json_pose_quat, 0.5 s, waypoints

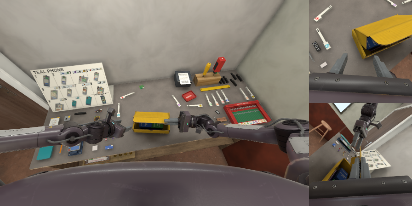R 397 -63 964, -4 100 6, 53 -3 85, 2. L 389 163 945, 50 -33 -80, -51 -86 5, 63. Base. Head 0 57. Camera 124 0 1581, 54 0 -84, 0 -100 0
{"right": {"position": [0.397, -0.063, 0.964], "rotation": [0.214, -0.175, -0.663, -0.696], "gripper": 0.002}, "left": {"position": [0.389, 0.163, 0.945], "rotation": [0.104, 0.917, -0.242, 0.298], "gripper": 0.063}, "base": [0.000, 0.000, 0.000], "head": [0.000, 1.000]}

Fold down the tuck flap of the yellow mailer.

{"right": {"position": [0.387, -0.063, 0.924], "rotation": [-0.063, 0.101, -0.707, -0.697], "gripper": 0.000}, "left": {"position": [0.399, 0.143, 0.970], "rotation": [0.079, 0.842, -0.514, 0.142], "gripper": 0.062}, "head": [0.002, 1.000]}
